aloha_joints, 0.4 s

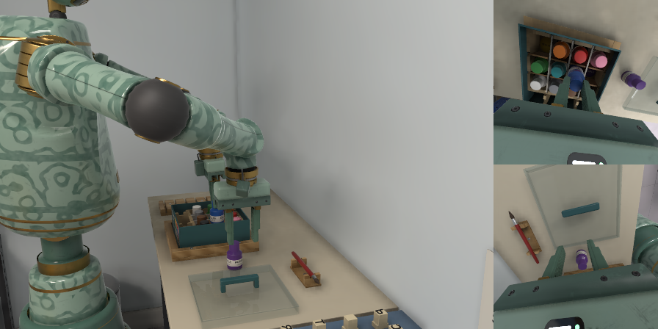R joints 79 59 -99 112 -132 86 -60, 402 -285 909, 0 0 -100, -100 -1 0, 43. L joints 71 5 -91 92 98 -107 121, 390 -44 913, 5 1 -100, 0 -100 -1, 22. Torso joints 388. Base. Camera 181 -1192 1299, 24 94 -24, 97 -25 -2
[1.243, 0.091, -1.581, 1.598, 1.702, -1.866, 2.113, 0.20, 1.373, 1.033, -1.725, 1.951, -2.296, 1.500, -1.045, 0.39, 0.388, 0.000, 0.000, 0.000]

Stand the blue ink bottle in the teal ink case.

[1.173, 0.083, -1.599, 1.537, 1.602, -1.801, 2.047, 0.17, 1.373, 1.033, -1.725, 1.952, -2.296, 1.501, -1.045, 0.39, 0.388, 0.000, 0.000, 0.000]
